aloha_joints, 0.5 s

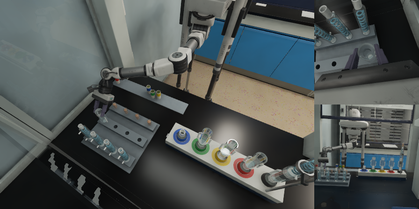R joints -9 95 100 73 127 66 -77, 951 -279 133, 71 1 -71, 1 -100 0, 41. Torso joints 655. Base. Camera 1169 265 862, -47 -32 -82, -51 86 -4
[-0.155, 1.652, 1.748, 1.271, 2.210, 1.149, -1.337, 0.38, 0.655, 0.000, 0.000, 0.000]

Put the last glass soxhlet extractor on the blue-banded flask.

[-0.176, 1.714, 1.698, 1.292, 2.149, 1.194, -1.291, 0.32, 0.655, 0.000, 0.000, 0.000]
